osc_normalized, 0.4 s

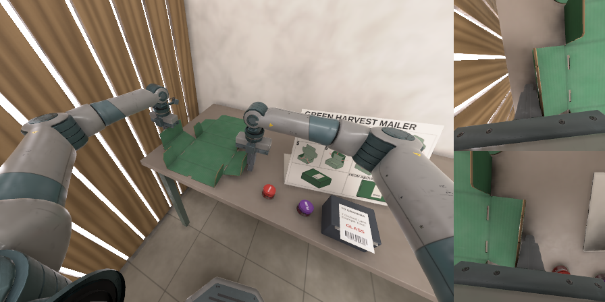R 600 20 17, 0 -3 -100, -20 -98 3, 0. L 689 456 17, 1 3 -100, -20 -98 -3, 0. Base. Head 13 42. Camera 137 21 527, 72 17 -67, 23 -97 0

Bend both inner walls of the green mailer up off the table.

[0.015, 0.055, 0.105, 0.000, 0.000, 0.000, 0.99, -0.012, -0.052, 0.104, 0.000, 0.000, 0.000, 1.00, 0.000, 0.000, 0.000, 0.000, 0.000]
